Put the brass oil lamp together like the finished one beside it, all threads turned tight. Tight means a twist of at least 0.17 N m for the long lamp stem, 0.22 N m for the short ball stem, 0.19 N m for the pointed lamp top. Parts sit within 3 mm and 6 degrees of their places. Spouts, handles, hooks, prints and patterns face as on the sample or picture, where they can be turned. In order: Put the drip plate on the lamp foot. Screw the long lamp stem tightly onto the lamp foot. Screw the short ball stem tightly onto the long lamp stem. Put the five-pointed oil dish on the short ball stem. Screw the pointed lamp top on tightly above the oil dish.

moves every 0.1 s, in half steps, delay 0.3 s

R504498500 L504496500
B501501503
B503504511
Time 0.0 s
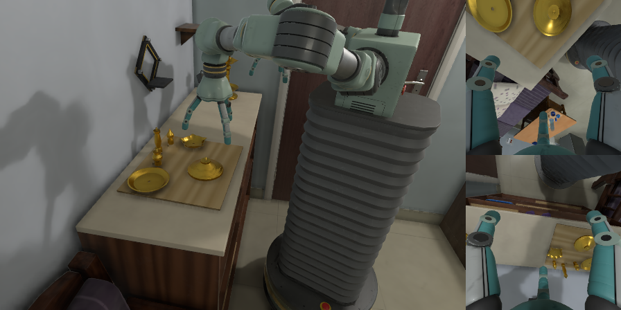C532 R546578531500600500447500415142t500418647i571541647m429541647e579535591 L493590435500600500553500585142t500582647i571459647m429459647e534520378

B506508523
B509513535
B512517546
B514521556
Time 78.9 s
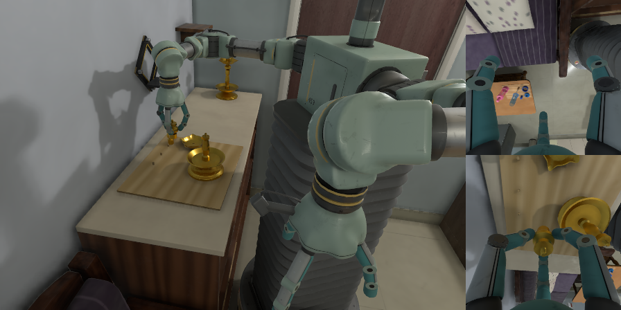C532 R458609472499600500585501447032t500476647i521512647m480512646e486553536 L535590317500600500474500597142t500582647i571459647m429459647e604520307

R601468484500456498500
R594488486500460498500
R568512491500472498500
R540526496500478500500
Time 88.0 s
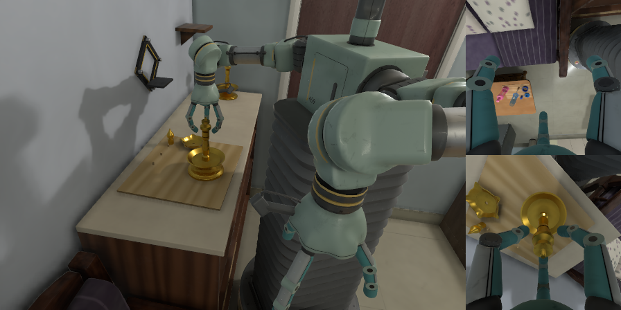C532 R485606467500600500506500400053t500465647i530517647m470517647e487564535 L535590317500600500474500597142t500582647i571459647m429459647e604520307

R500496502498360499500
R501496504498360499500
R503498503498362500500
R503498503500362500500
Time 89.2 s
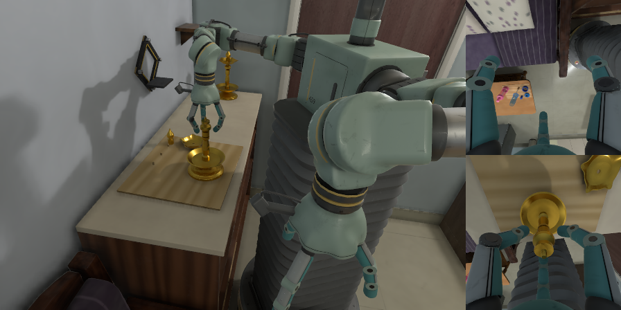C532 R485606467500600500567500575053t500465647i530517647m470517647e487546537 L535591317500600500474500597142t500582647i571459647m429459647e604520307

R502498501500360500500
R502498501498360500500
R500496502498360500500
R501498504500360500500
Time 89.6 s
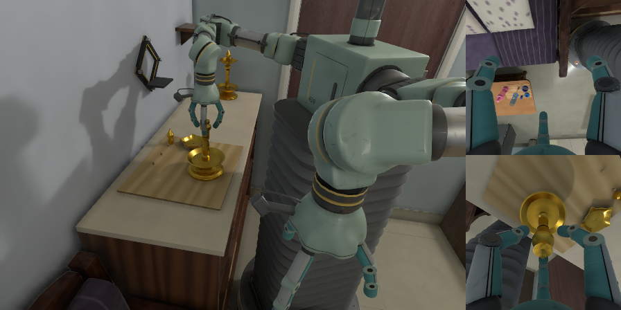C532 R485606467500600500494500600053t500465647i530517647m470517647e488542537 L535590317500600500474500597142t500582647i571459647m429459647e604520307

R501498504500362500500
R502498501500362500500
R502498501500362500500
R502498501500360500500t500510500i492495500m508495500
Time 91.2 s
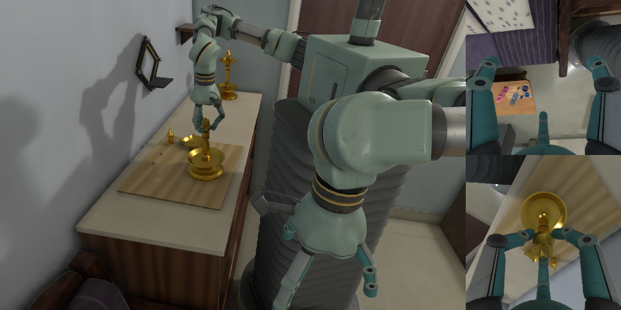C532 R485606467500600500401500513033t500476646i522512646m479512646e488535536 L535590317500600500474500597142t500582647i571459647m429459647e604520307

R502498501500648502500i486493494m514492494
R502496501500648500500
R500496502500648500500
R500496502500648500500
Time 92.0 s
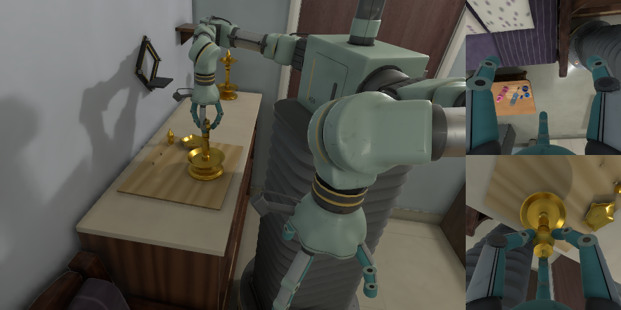C532 R485606467500600500522500597032t500476646i521512646m479512646e487544537 L535590317500600500474500597142t500582647i571459647m429459647e604520307

R502496501502648500500
R502496501502648500500
R503496503500648502500i487491493
R503496503500648502500
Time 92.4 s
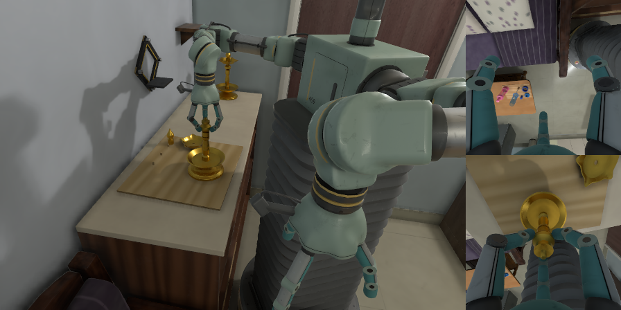C532 R485606467500600500587500549032t500476646i521512646m479512646e487550537 L535591317500600500474500597142t500582647i571459647m429459647e604520307

R503496503500646502500
R502496501500646500500
R502496501500646500500
R502496501500648500500
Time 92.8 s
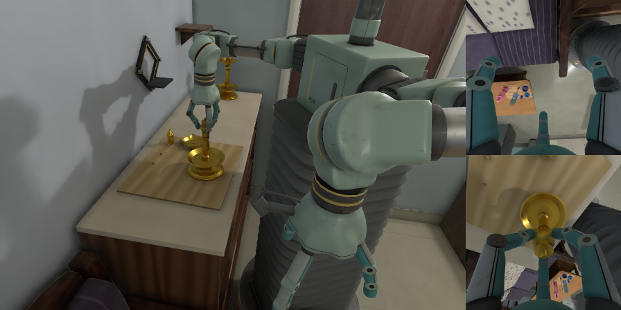C532 R485606467500600500595500468032t500476646i521512646m479512646e487555537 L535591317500600500474500597142t500582647i571459647m429459647e604520307

R503496503500648500500
R503496503500648500500t500511496i486493493m513491493
R503496503500646500500
R502496501500624500500t500505498i493496497m507495497
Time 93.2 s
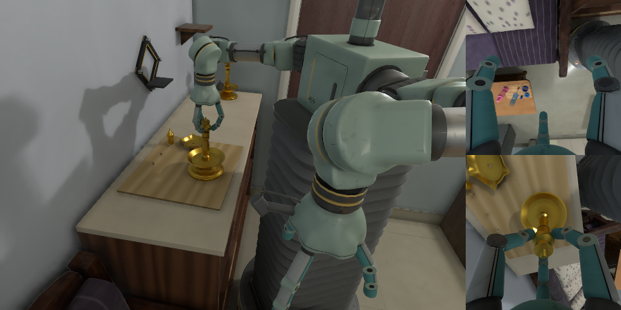C532 R485606467500600500541500409032t500476646i522511645m480512646e487562536 L535590317500600500474500597142t500582647i571459647m429459647e604520307

R502496501500582500500t500500499i500499500m501500500
R502496501500542500500t500499500i502500500m499501500
Rt500498500i502501500m498502500
Rt500497500i503502500m497502500
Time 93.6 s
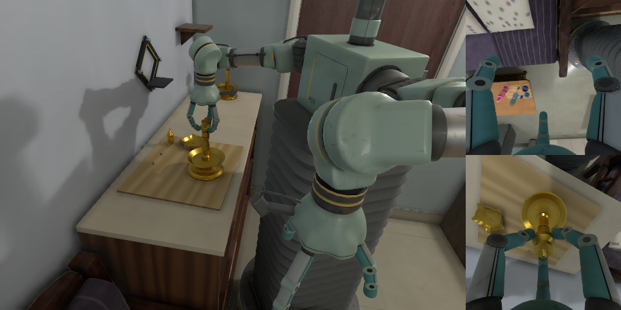C532 R485607467500600500461500408032t500476646i521512645m479511646e487568534 L535591317500600500474500597142t500582647i571459647m429459647e604520307

Rt500493500i505504500m493504500
hold
Ri504503500
R501498504500492500500
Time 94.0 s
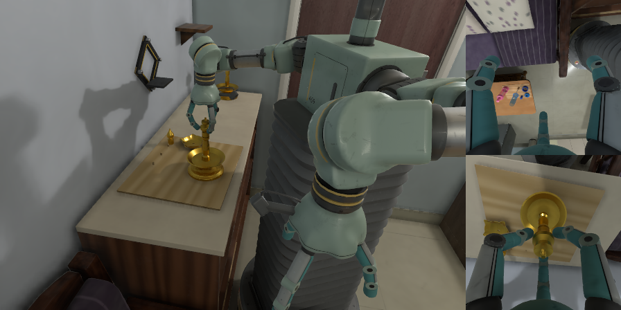C532 R485606467500600500445500417038t500473646i524512646m477514646e487569534 L535590317500600500474500597142t500582647i571459647m429459647e604520307

R501498504500454500500t500499501i501501501
R501498504500408500500
R502498501500372500500
R502498501500358500500
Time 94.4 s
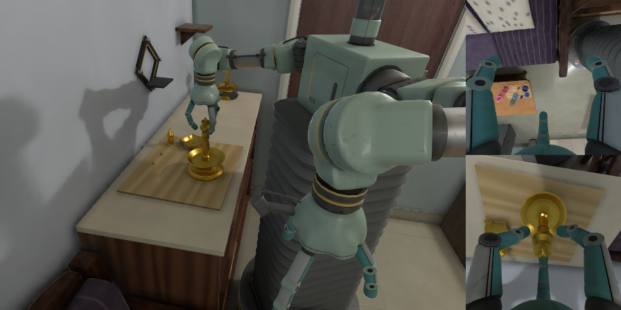C532 R485606467500600500446500416051t500467646i529516646m471517646e487569534 L535591317500600500474500597142t500582647i571459647m429459647e604520307

R502498501500356500500
R501498504500354498500
R501498504500354498500
R501498504500354498500
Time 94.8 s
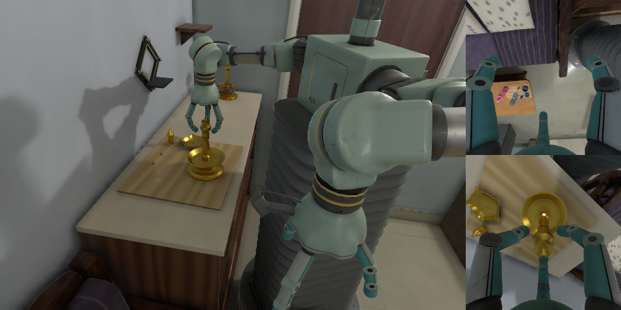C532 R485606467500600500502500400052t500466647i530517647m471517646e487564535 L535590317500600500474500597142t500582647i571459647m429459647e604520307

R502498501498354500500i500501500
R502496501498354500500
R502496501498352500500
R502498501500352500500
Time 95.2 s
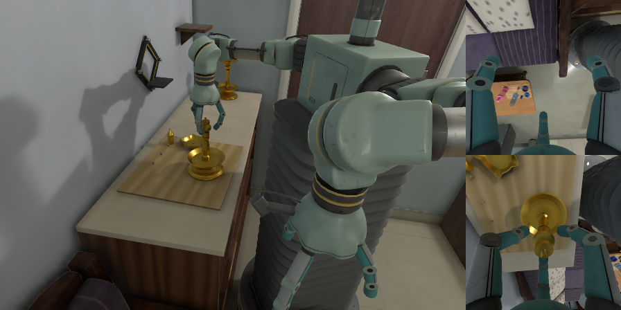C532 R485606467500600500575500434052t500466647i529517647m471517646e487557536 L535590317500600500474500597142t500582647i571459647m429459647e604520307

R502498501500352500500
R502498501500354500500
R503496503498354500500
R501498504498354500500
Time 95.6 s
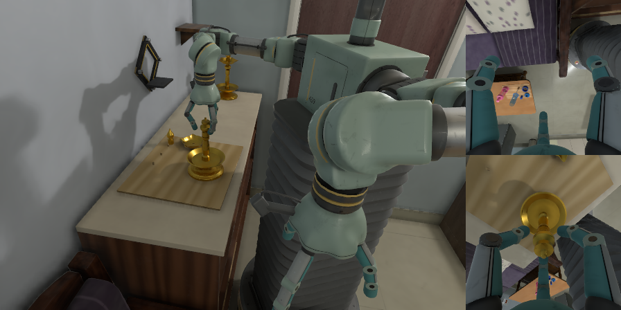C532 R485606467500600500599500511052t500466647i529517647m471517646e487551537 L535590317500600500474500597142t500582647i571459647m429459647e604520307

R501498504498354500500
R501498504500354500500
R502498501500352500500
R502498501500352500500
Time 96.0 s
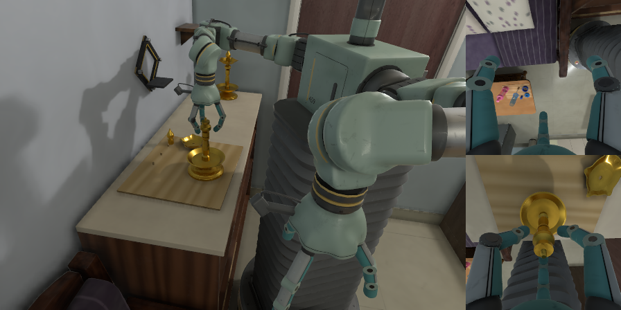C532 R485606467500600500559500581052t500466647i529517647m471517646e487546537 L535591317500600500474500597142t500582647i571459647m429459647e604520307

R502498501500352500500
R502498501500354500500
R503498503500354500500
R500498502500354498500
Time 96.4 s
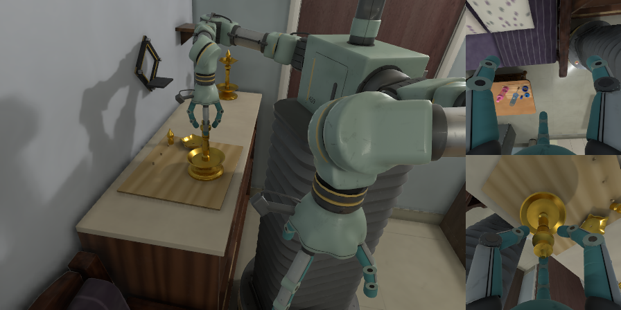C532 R485606467500600500480500598052t500466647i529517647m471517646e488541537 L535590317500600500474500597142t500582647i571459647m429459647e604520307

R501498504500352498500
R500496502500352500500t500505500i496497500m503498501
R500496502498352500500t500512500i490494500m510494501
R502498501498362500500t500504499i495497499m504497499
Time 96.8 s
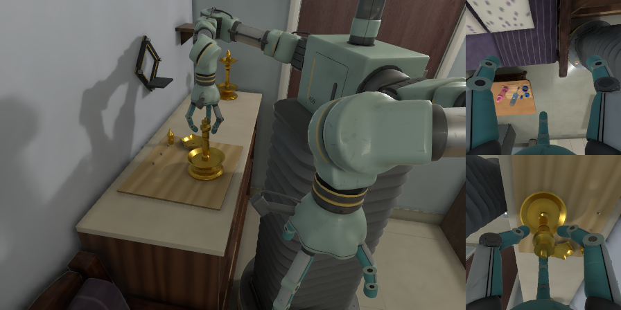C532 R485606467500600500414500551052t500466647i529517647m471517646e488536536 L535591317500600500474500597142t500582647i571459647m429459647e604520307

R503498503500402500500t500503500i498499500m503498500
R503498503500456500500t500503499i498499499m503498499
R503498503500530500500t500509498i491495497m509495497
R500498502500590500500t500512496i485491494m515491494
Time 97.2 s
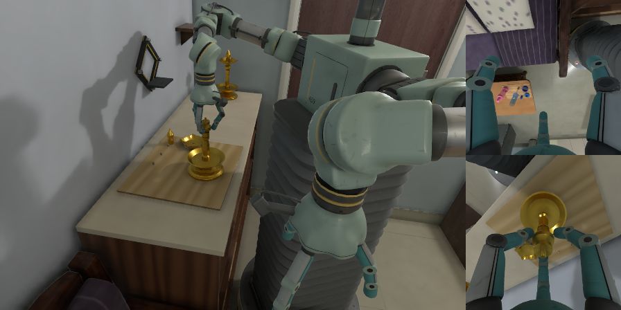C532 R485606467500600500404500472037t500474647i523513647m477513647e489532536 L535591317500600500474500597142t500582647i571459647m429459647e604520307

R500498502500628500500t500511496m514491494
R500498502500642500500
R502498501500646500500t500512495i485492493m515491493
R502498501500648500500t500513495i484492493
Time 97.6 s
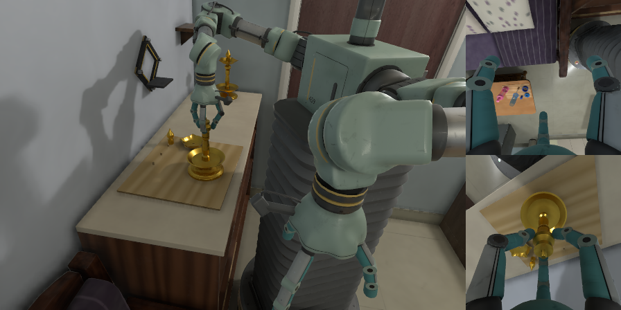C532 R485606467500600500405500469033t500476646i521512646m479512646e489532536 L535590317500600500474500597142t500582647i571459647m429459647e604520307

R500496502500648500500
R500496502500648500500
R500498502500648502500
R502498501500648502500
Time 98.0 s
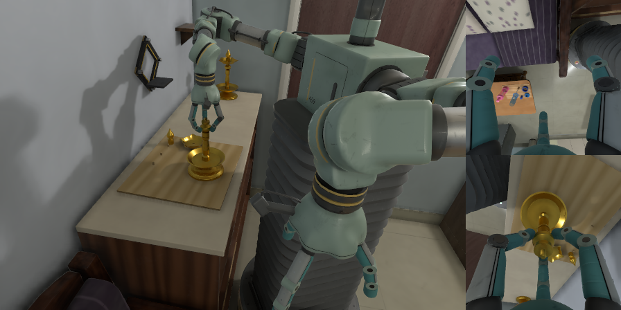C532 R485607467500600500412500548032t500476646i521512646m479512646e488537536 L535590317500600500474500597142t500582647i571459647m429459647e604520307

R502498501500646502500
R500496502500646500500
R501496504500646500500
R501498504500648500500
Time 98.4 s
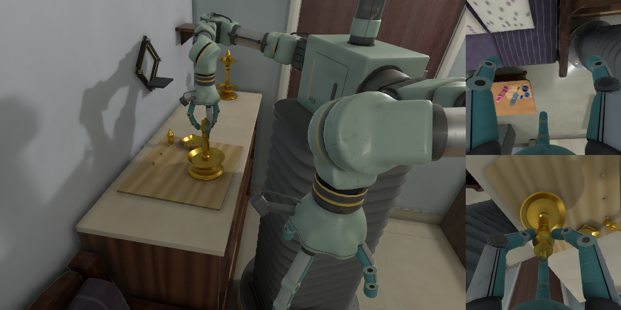C532 R485607467500600500476500597032t500476646i521512646m479512646e488541537 L535590317500600500474500597142t500582647i571459647m429459647e604520307

R503498503500648500500
R503498503500648500500
R503498503500648500500
R502498501500648500500
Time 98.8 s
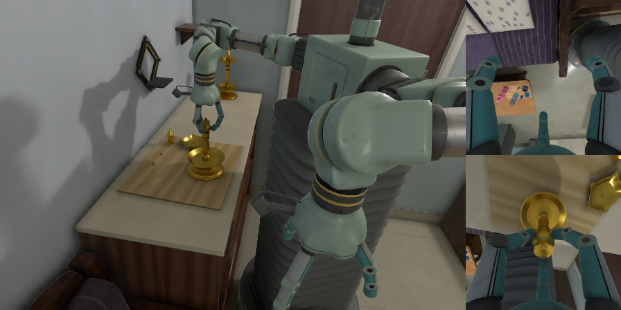C532 R485607467500600500556500583032t500477646i521512646m479512646e487547537 L535591317500600500474500597142t500582647i571459647m429459647e604520307

R502496501500646500500
R502496501500646500500
R502498501500646500500
R502498501500648500500
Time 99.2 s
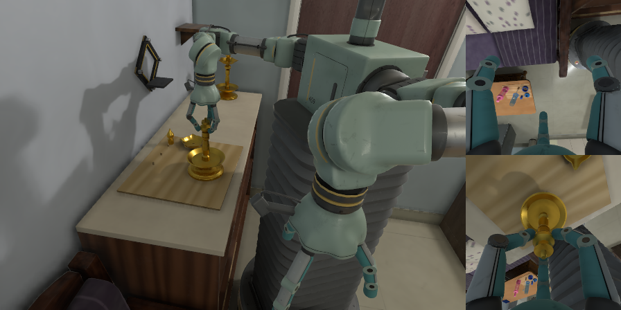C532 R485607467500600500599500514032t500477646i521512646m479512646e487552537 L535591317500600500474500597142t500582647i571459647m429459647e604520307

R502496501500648500500
R502496501500648500500
R502496501500646500500
R502498501500646500500
